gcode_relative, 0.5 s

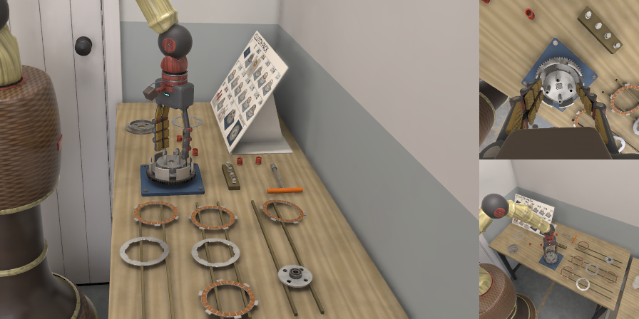R 532 -195 917, -1 -1 -100, 74 -68 0, 69. Base. Camera 556 -1539 1544, 10 89 -44, 99 -8 6

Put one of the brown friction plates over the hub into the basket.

G91 G1 X-13.8 Y-65.3 Z29.0 A0.0 B-0.1 C-14.9 S109.4
